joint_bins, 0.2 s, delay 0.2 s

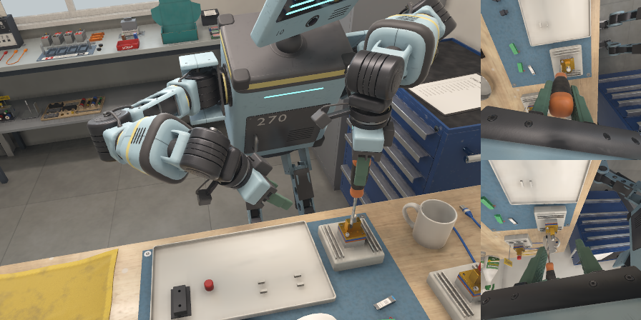R joints 125 45 -83 88 -49 82 -57, 516 -148 225, -16 64 -75, -97 -23 0, 50. L joints 156 2 -119 63 -44 89 117, 540 12 265, 0 1 -100, -91 41 0, 29. Torso joints 411. Base. Camera 1041 -293 740, -78 11 -61, 20 98 -7

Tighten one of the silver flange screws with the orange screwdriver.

128 128 128 127 128 128 128 115 128 129 126 131 128 125 135 2 128 128 128 128
